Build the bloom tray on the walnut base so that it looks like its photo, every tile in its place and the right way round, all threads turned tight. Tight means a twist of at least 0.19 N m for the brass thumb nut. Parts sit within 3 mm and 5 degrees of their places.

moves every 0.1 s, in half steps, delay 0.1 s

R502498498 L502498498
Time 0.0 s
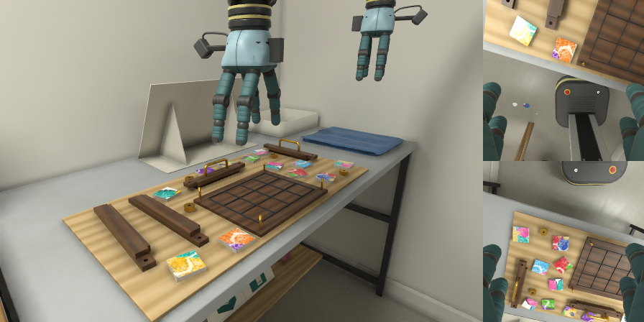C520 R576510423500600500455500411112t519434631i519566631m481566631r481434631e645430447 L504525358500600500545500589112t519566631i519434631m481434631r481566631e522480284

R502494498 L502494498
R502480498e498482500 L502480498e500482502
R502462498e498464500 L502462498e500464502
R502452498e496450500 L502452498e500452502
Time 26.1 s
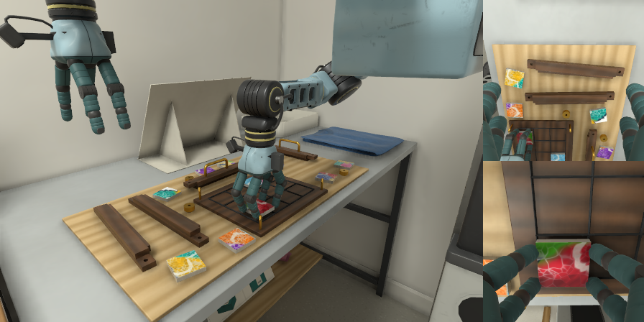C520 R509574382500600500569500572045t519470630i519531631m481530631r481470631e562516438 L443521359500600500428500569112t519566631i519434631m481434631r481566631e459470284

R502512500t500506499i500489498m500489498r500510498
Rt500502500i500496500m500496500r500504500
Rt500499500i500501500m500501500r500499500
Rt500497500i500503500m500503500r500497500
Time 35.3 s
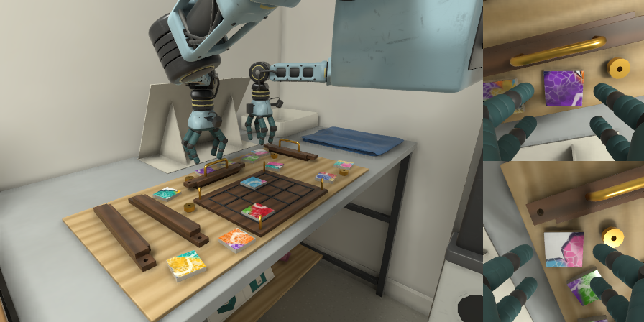C520 R516567491500600500550500413054t519464631i519535631m481535631r481465631e588507463 L474567446499600500416499446054t519535631i519465631m481465631r481535631e479497371

L498540496
L498546496500498500500
L500542496
L500534496t500495500i500505500m500505500r500495500
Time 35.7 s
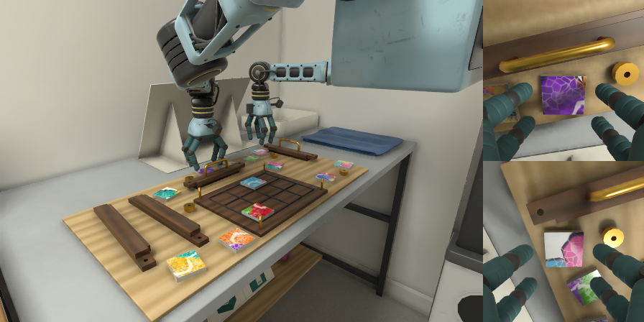C520 R516567491500600500550500413054t519464631i519535631m481535631r481465631e588507463 L473574446500600499417499445057t519537631i519463631m481463631r481537631e484499373

L500522496
L500512496502500500500t500495500i500505500m500505500r500495500
Lt500495500i500505500m500505500r500495500
Lt500499500i500501500m500501500r500499500
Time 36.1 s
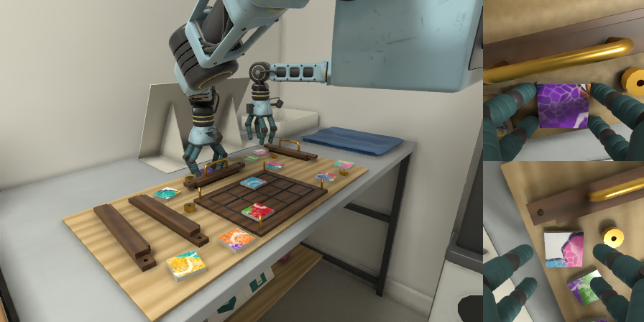C520 R517567491500600500550500413054t519464631i519535631m481535631r481465631e588507463 L474578446500600500417500444048t519532631i519468631m481468631r481532631e486500374

Lt500495500i500509499m500509499r500491499
Lt500490498i500517496m500517496r500484496
Lt500487497i500522495m500521495r500479495
L500496496i500520495
L501478494r500481495
L501454494i500520495
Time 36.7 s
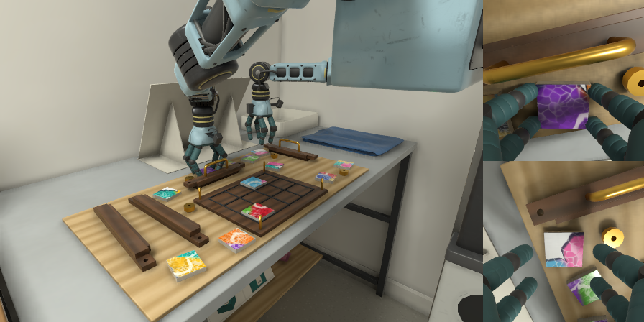C520 R516567491500600500550500413054t519464631i519535631m481535631r481465631e588507463 L474578446500600500417500444044t519530631i519469631m481469631r481530631e485500373

L501418492500508500500
L504394486500522500500
L510394467500558500500
L518414448498594500500
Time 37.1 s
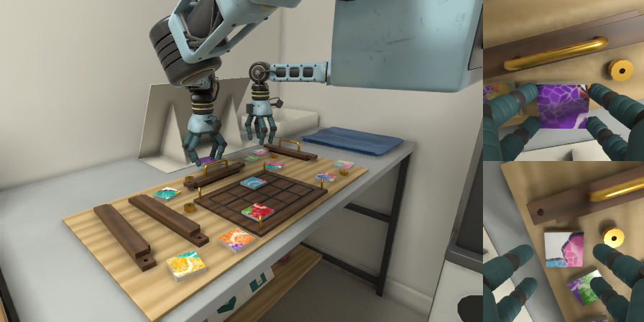C520 R516567491500600500550500413054t519464631i519535631m481535631r481465631e588507463 L474564445499600501413500451044t519530630i519469631m481469631r481530631e475495368

L522446430498620500500
L525472424498630500500
L525490424496632500500
L525496426496632500500
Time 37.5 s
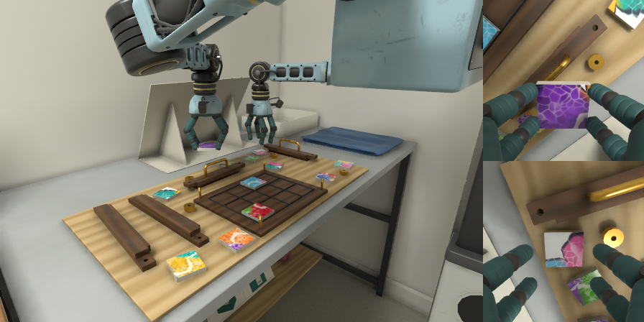C520 R516567491500600500550500413054t519464631i519535631m481535631r481465631e588507463 L478555434499600501402498518044t519530630i519469631m481469631r481530631e464493357

L525498428496632500500
L524498430496634500500
L524500430496634500500
L524500430498632500500
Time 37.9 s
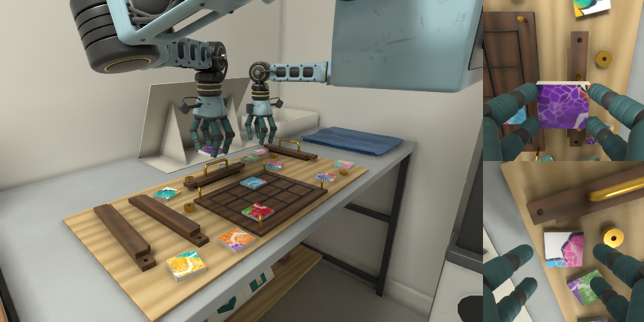C520 R516567491500600500550500413054t519464631i519535631m481535631r481465631e588507463 L482555422499600501444499583044t519530630i519469631m481469631r481530631e459491348

L525502428498632498500
L527504425498632500500
L527520425496632500500
L527540429498624500500
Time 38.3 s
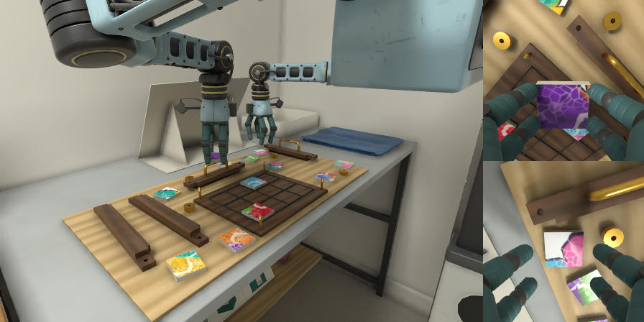C520 R516567491500600500550500413054t519464631i519535631m481535631r481465631e588507463 L486555412499600501511499599044t519530630i519469631m481469631r481530631e455490342

L518562446498594500500
L512574465498558500500
L504570482498528500500
L503554492
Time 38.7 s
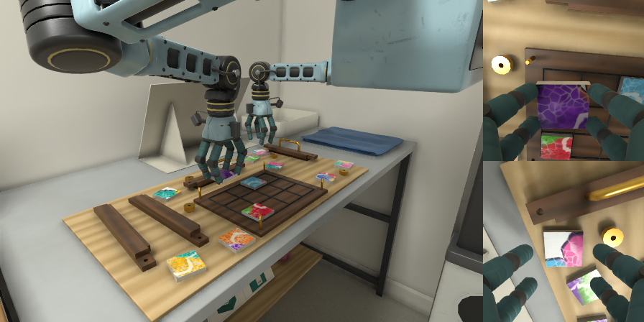C520 R516567491500600500550500413054t519464631i519535631m481535631r481465631e588507463 L489566401499600500567501574044t519530630i519469631m481469631r481530631e455493337

L502530496
hold
hold
hold
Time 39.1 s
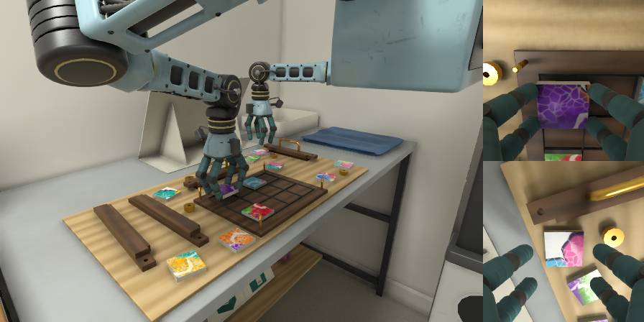C520 R516567491500600500550500413054t519464631i519535631m481535631r481465631e588507463 L490572401499600500569501572044t519530630i519469631m481469631r481530631e455494337

hold
hold
L500500500
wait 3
R500512498 L502504498
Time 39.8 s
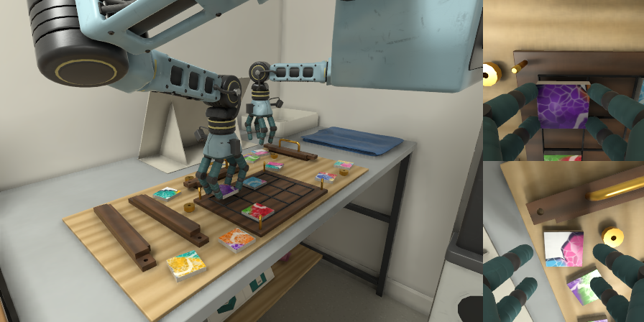C520 R516567491500600500550500413054t519464631i519535631m481535631r481465631e588507463 L489572401499600500569501572044t519530630i519469631m481469631r481530631e455494337

R500528498 L502510498
R500542498 L502514498
R500548498 L502516498
R502544498 L502514498
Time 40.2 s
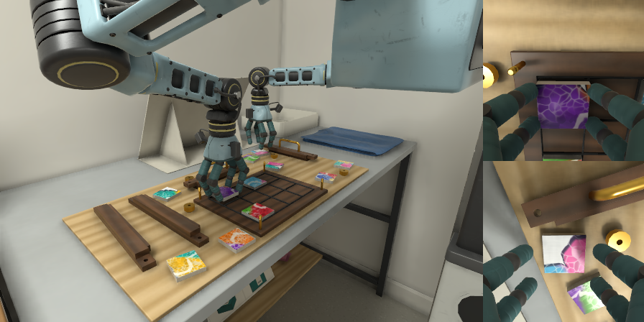C520 R516573491500600500550499413054t519464631i519535631m481535631r481465631e586509462 L490574401499600500569501572044t519530630i519469631m481469631r481530631e456495337

R500536498t500505500i500495500m500495500r500505500 L502512498t500492499i500515497m500515497r500486497
R500522498 L500506498t500497499i500505499m500505499r500495499
R502512498t500505500i500495500m500495500r500505500 Lt500501500i500499500m500499500r500501500
Rt500500501i500499500m500499500r500501500 Lt500503500i500497500m500497500r500503500
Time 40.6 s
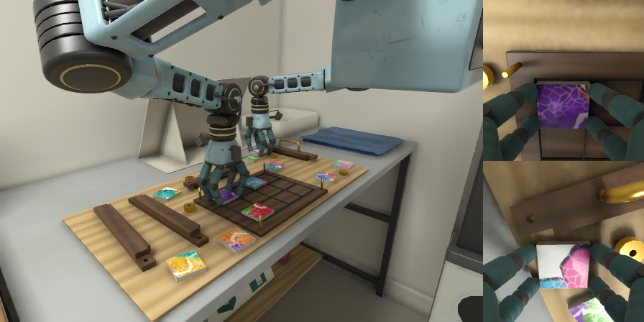C520 R516578491500600500550500413048t519468631i519532631m481532631r481468631e585510461 L490576401500600500569501572046t519531630i519469631m481469631r481531631e456496337

R502502498t500505500i500491499m500492499r500509499 L500498498t500505500i500495500m500495500r500505500
Rt500510498i500484496m500484496r500516496 L500482498t500506500i500495500m500495500r500506500e494486501
Rt500514497i500479495m500479495r500521495 L501462494500504500500t500504500i500497500r500504500
L505442472500524500500m500498500
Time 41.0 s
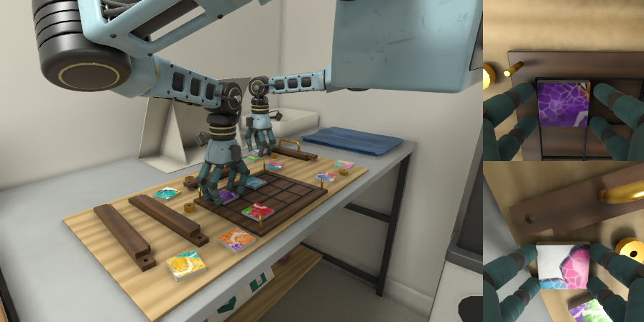C520 R516578491500600500550500413045t519469631i519531631m481530631r481469631e585510461 L490574401499600500569500572056t519536631i519464631m481464631r481536631e456496337

R502498498r500520495 L513438445500552498500
R502480498 L518454419500586500500
R501458494 L519474406498612500500
R501428476500498500500 L522490400498628500500
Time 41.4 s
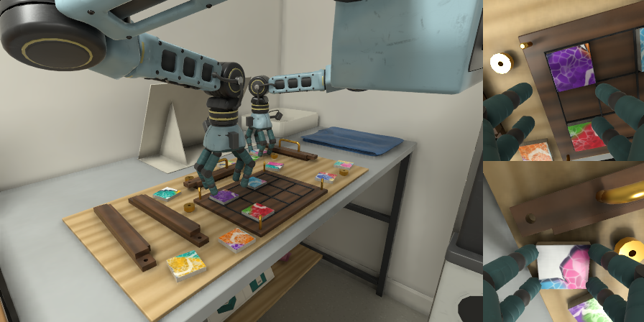C520 R516576491500600500550500413045t519470631i519530631m481530631r481470631e586510461 L492565390499600501593500536057t519537631i519463631m481463631r481537631e452488328

R502414452500494500500 L522498400498632500500
R502430414500490500500 L521500404498626500500
R502458381500484500500 L519502410498616500500e496472447
R502482361498480500500 L518502418498600500500e500478452
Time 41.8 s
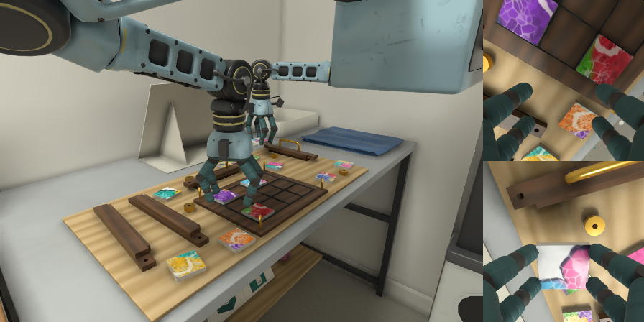C520 R516564479499600501554501416045t519470631i519530631m481530631r481470631e592509463 L496564373500600501592501461057t519537631i519463631m481463631r481537631e450484317

R503494355498478498500 L517506425498582500500
R503498353498478498500 L513510441498554500500
R503500353498478498500 L509514461498530500500
R503502353496478500500 L505512478498514500500
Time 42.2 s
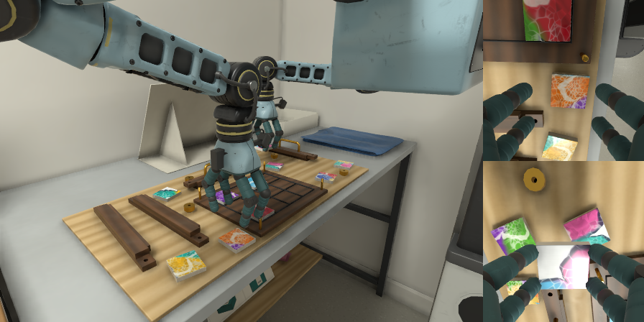C520 R517563454500600501565501424045t519470631i519530631m481530631r481470631e593513460 L498566363500600501571501429057t519537631i519463631m481463631r481537631e451482309

R502506361498480500500e480534467
R502522383498486500500
R502536412498490500500
R502544448 L502500500
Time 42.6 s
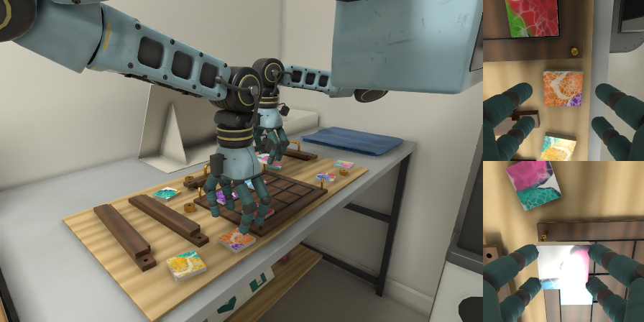C520 R517566433500600501572500430045t519470631i519530631m481530631r481470631e590518455 L498567361500600500569500427057t519537631i519463631m481463631r481537631e451482309

R503540476
R503526494
hold
hold
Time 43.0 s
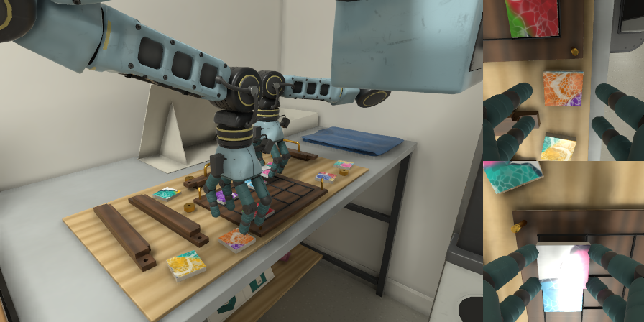C520 R517572430500600500572500431045t519470631i519530631m481530631r481470631e590520453 L498567362500600500569500428057t519537631i519463631m481463631r481537631e451482309

hold
hold
hold
R504500500
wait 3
R502504500 L502512498
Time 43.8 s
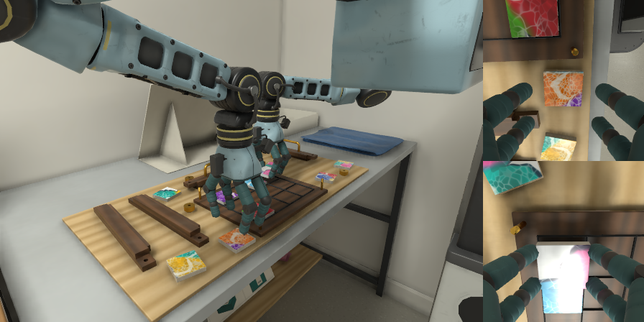C520 R517572430500600500573500431045t519470631i519530631m481530631r481470631e590520453 L498567362500600500569500428057t519537631i519463631m481463631r481537631e451482309

R500510502 L502526498
R500516500 L500542498
R500516500 L500548498
R502514498 L502544498
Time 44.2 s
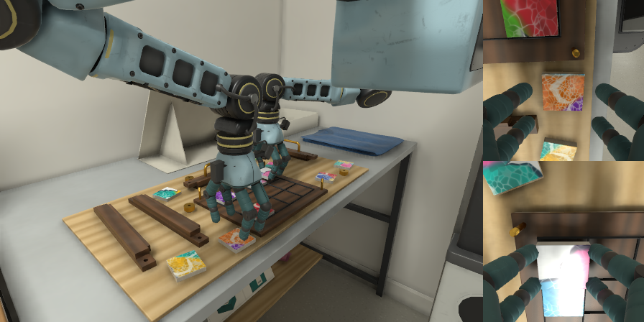C520 R517573430500600500573500431045t519470631i519530631m481530631r481470631e590520453 L498571361500600500569500428057t519537631i519463631m481463631r481537631e451484310

R502512498t500509498i500485497m500485497r500515497 L502536498t500495500i500505500m500505500r500495500
Rt500503499i500495499m500495499r500505499 L502522500
Rt500499500i500501500m500501500r500499500 L502512500t500495500i500505500m500505500r500495500
Rt500497500i500503500m500503500r500497500 L502504500t500495500i500505500m500505500r500495500
